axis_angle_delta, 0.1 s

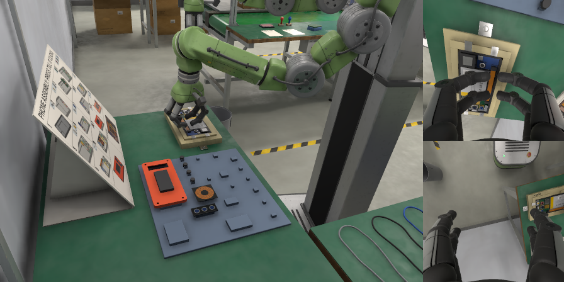R 472 -241 213, 0 0 -100, 0 100 0, 126, tips 18 -74 147, 18 74 147, -18 74 147, -18 -74 147. L 513 76 40, 4 -9 -100, 92 40 0, 10, tips 18 13 131, 18 -13 131, -18 -13 130, -18 13 131. Camera 558 938 537, -12 -83 -54, -99 12 5

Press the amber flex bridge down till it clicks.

right position: 0.0 0.0 0.0
left position: -0.3 0.2 -0.4; rotation: 0.15 0.05 -0.99 8.1; thumb: 0.0 0.0 0.0; index: 0.0 0.0 0.0; middle: 0.0 0.0 0.0; ring: 0.0 0.0 0.0
